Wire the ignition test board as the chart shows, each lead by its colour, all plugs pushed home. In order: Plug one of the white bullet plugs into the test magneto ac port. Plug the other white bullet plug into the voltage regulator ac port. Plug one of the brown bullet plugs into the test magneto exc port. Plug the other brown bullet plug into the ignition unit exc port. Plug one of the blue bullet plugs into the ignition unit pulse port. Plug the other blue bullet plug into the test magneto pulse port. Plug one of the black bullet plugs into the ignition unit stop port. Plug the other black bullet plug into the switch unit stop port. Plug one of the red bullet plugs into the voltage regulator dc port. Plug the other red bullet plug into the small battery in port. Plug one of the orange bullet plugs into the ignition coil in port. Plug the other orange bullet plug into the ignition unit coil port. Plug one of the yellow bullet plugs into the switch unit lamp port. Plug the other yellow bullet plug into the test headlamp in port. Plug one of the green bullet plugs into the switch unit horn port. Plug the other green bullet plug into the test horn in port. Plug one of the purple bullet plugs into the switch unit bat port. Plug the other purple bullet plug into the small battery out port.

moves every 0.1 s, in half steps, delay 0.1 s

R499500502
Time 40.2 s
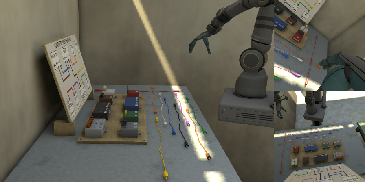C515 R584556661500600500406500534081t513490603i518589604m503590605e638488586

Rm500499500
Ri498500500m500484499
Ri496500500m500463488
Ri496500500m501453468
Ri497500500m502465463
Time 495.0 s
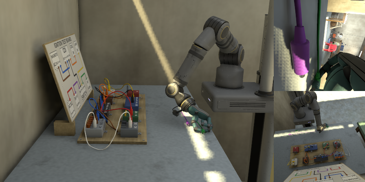C515 R567618535500565424600500500004t515526591i515547592m505537553e583521581

hold
Rt501510495i501490494
hold
hold
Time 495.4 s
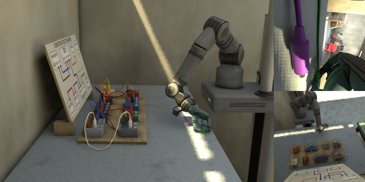C515 R567618535500565424600500500004t515526591i515547592m505537553e583521581

R499496502
hold
R499492502
R501488503
R501482503
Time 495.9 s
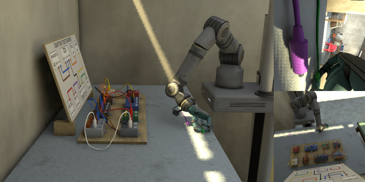C515 R567617535500565424600500500004t515526591i515547592m505537553e583520581

R501476503
R499474502
R499474502
R499480502
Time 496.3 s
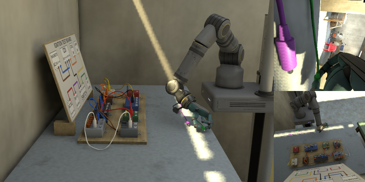C515 R568614535500565424600500500004t515526591i515547592m505537553e584518582

hold
hold
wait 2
R499508502
R499518502
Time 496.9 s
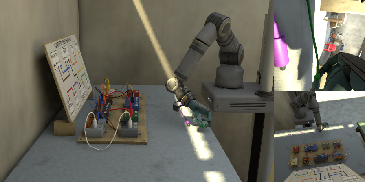C515 R568612535500565424600500500004t515526591i515547592m505537553e585517583

R499526502
R499526502
R500520500
R499514502
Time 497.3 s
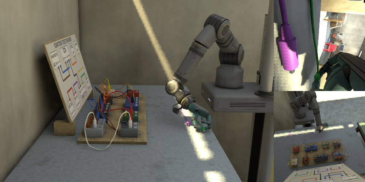C515 R567616535500564424600500500004t515526591i515547592m505537553e584519582

hold
R499502502
hold
hold
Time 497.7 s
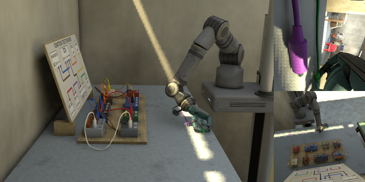C515 R567618535500565424600500500004t515526591i515547592m505537553e583520582

Rt500505498i501495497
Rt500501500i500499500
Rt500499500i500501500
Rt500498500i500502500
Rt500497500i500502500
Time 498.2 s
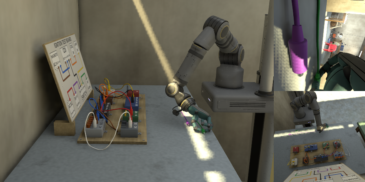C515 R567618535500565424600500500005t515525591i515548593m505537553e583520582

Rt500497500i500503500
Rt499495500i499508499m500499503
Rt499498500i499507499m500500505
Rt499500500m500500506
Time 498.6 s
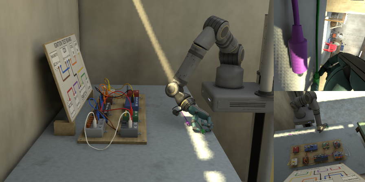C515 R567617535500565424600500500012t514521591i515554592m505537555e583520582

Rm500500505
Rt500501500m500500504
Rm500500503
hold
hold
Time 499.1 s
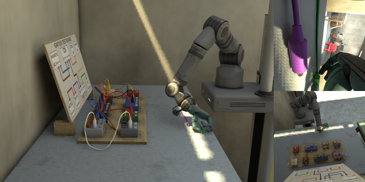C515 R567617535500565424600500500013t514522591i514557592m505537562e583520582

R499494502
R499488502
R501478503
R501470503
R501466503e516480505
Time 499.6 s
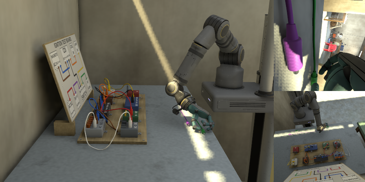C515 R567616535500564424600500500013t514522591i514557592m505537562e583519582

R499468502
R499476502
R499484502
hold
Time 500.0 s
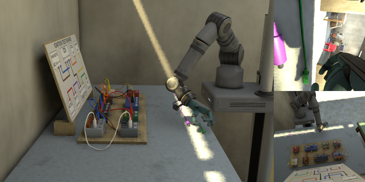C515 R567611535500565424600500500013t514522591i514557592m505537562e585516583

hold
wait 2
R497510501498502499500
R494520501498504499500
R494528501498508499500
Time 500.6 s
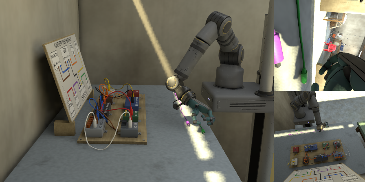C515 R567611535500564424600500500013t514522591i514557592m505537562e586516583

R494530501500508500500
R496528502
R497524501500504500500
R499518502
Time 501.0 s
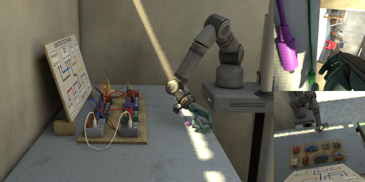C515 R567615535498564423600500497013t514522591i514557592m505537562e584519582

R499512502
hold
hold
hold
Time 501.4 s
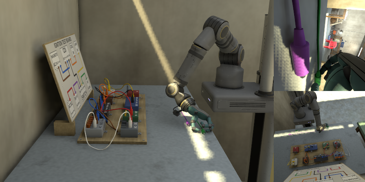C515 R566618535497564423600500496013t514522591i514557592m505537562e583520582

hold
Rt501505500i501495500
hold
Ri500495500
Ri500495500
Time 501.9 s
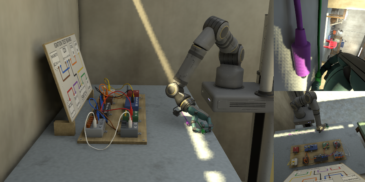C515 R566618535497564423600500496007t515526591i515553592m505537562e583520582

Ri500495500
Rt500502500i501495500
Rt500500499i501498499
Rt500506496i501493495m500500498
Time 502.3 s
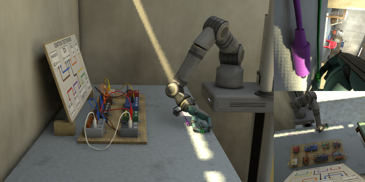C515 R566618535497564423600500496004t515526591i515549592m505537562e583520582

Rt501512493i502488492m500500497
Rt502514493i503488492
Rt501511495i502489494m500500497
Rt501506498i501493497
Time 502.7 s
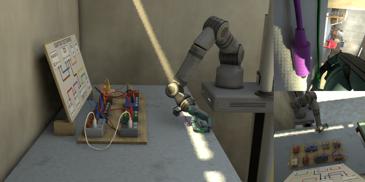C515 R566618535497564423600500496003t515527590i515548591m505537559e583520582

Ri501493497m500500497
hold
Rt501507497m500500497
hold
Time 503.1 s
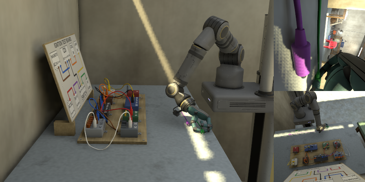C515 R566618535497564423600500496003t515527590i515548592m506537556e583520582

hold
Rt501509496i502491495m500501498
hold
Rt501511496i502490495
hold
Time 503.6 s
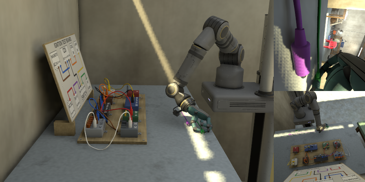C515 R566618535497564423600500496004t515527590i516548592m506538553e583520582

hold
Rt501505498i501495497
Rt500499500i500500499
Ri500501500
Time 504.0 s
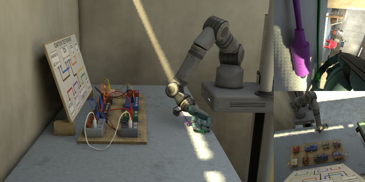C515 R566618535497564423600500496003t515527591i516548592m506538553e583520582

R499498502t500498500i499502500
Rt500498500i500502500
Rt500497500i500503500
Rt500496500i500503500
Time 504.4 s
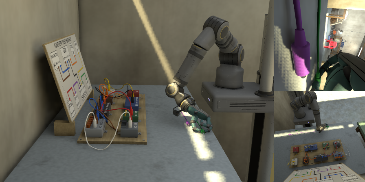C515 R566618535497564423600500496007t515525591i516551592m506538553e583520582

Rt500499500i499504500m500499504
Rt500501500m500498506
Rm500499506
Rm500500505
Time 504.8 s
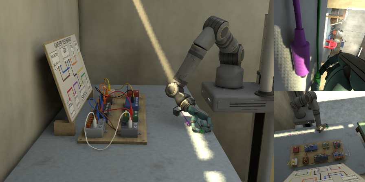C515 R566618535497564423600500496009t515524591i515555592m506536557e583520582

Rm500500504
hold
R501500503
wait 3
Rt500502500i500497500
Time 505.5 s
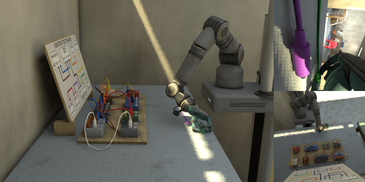C515 R567618535497564423600500496009t515524591i515555592m506536562e583520582

Rt500505500i500494500
Rt500504500
Rt500503500i500494500
Rt500499499i500497498
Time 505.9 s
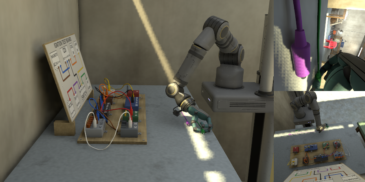C515 R567618535497564423600500496003t515527591i515550592m506536562e583520582

Rt501505496i502492495m500500498
Rt502512493i503488492m500500497
Rt502514493i503488492
Rt501515493i503486492m500500497
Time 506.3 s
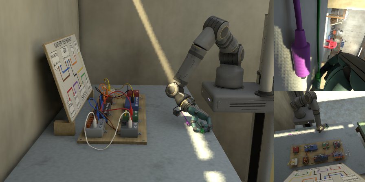C515 R567618535497564423600500496003t515527590i515549591m506536560e583520582

hold
Rt501515492m500500497
Rt502515492
hold
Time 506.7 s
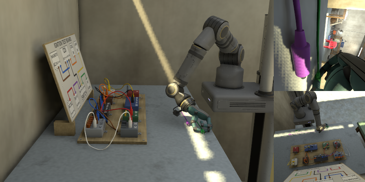C515 R567618535497564423600500496003t514527590i515548592m506536557e583520582

Rm500500497
hold
hold
R499498502
R499496502m500501499
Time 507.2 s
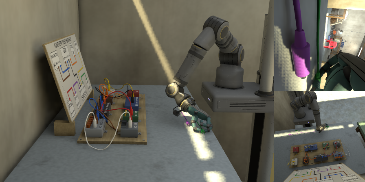C515 R567618535497564423600500496003t515527590i515548592m506536553e583520582

R499492502
R499486502
R499482502
R499476502
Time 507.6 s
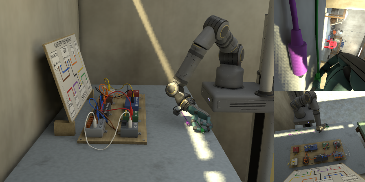C515 R566617535497564423600500496003t515527590i515548592m506537553e583520582

R499474502
R499474502
R501480503
hold
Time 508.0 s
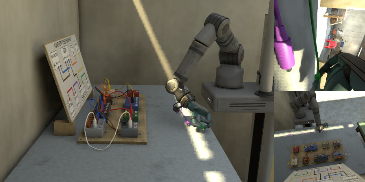C515 R566614535497564423600500496003t515527590i515548592m506537553e584517583

hold
hold
hold
R494468506502496501500
R490438512502490504500
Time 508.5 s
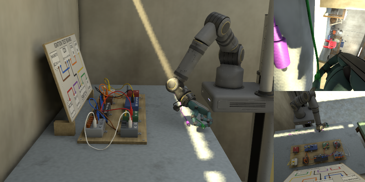C515 R566613535497564423600500496003t515527590i515548592m506537553e584516584

R484414521505478510500e530452524
R480410528508466517500
R476414530512458522500
R472418537513454525500
